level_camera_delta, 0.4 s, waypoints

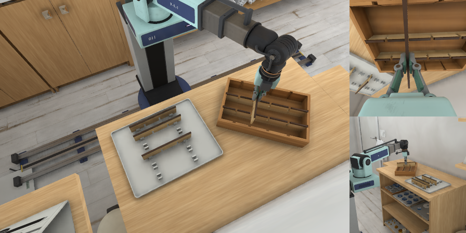R 291 718 465, -3 100 -7, 96 1 -30, 5. Base. Camera 831, -3 88 47, 100 4 0

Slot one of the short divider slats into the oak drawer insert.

R500516501500500500495 B500500500
